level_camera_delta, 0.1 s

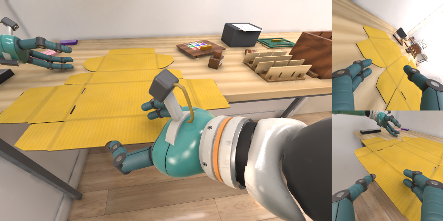R -54 188 152, -69 48 54, 56 -11 82, 70, tips 0 -44 146, 12 43 147, -12 43 147. L -301 167 408, 84 35 42, 54 -66 -52, 70, tips 0 44 146, 12 -42 147, -12 -43 147. Base. Head -8 44. Camera 1022, 0 69 72, 100 0 0

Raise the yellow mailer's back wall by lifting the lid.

R499501497500500500501t500500500i500500500m500500500 L500501503500500501501t500500500i500500500m500499500 B500500500
